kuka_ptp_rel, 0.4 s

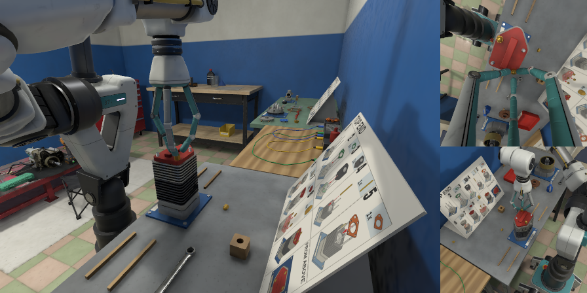R joints 119 34 -81 121 -63 99 -81, 325 -46 200, 0 -1 -100, 99 -13 0, 16, tips 0 -14 200, 13 7 200, -13 7 200. Torso joints 260. Camera 612 -451 392, -37 86 -36, 92 39 -2

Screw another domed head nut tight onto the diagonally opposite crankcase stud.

PTP_REL {A1 -3.07, A2 -0.72, A3 3.27, A4 0.04, A5 -1.33, A6 2.36, A7 -41.53}
SET_torso({t1 -1.3})
